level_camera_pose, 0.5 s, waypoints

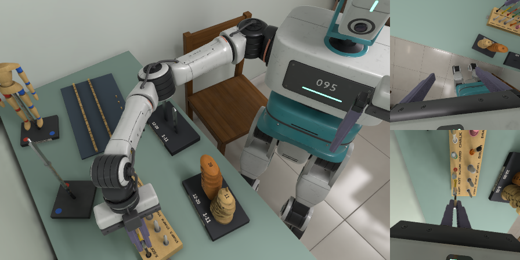R -126 739 213, 12 97 -23, 90 0 44, 10. L 330 467 283, 0 100 0, -86 0 51, 128. Base. Camera 884, 0 80 60, 100 0 0
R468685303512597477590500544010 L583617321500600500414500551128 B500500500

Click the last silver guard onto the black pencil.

R468685303512596477590499544025
